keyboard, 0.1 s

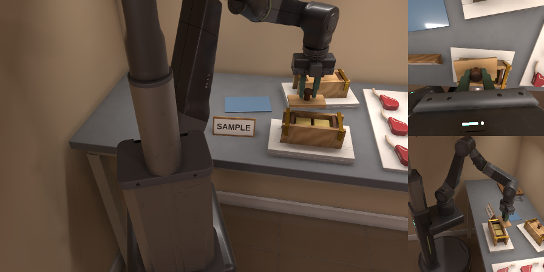R 290 546 869, 0 100 0, 100 0 -7, 26. Base. Camera 704, -3 63 78, 100 4 0

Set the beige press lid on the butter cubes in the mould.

> d4 f6 s13 e2 x26
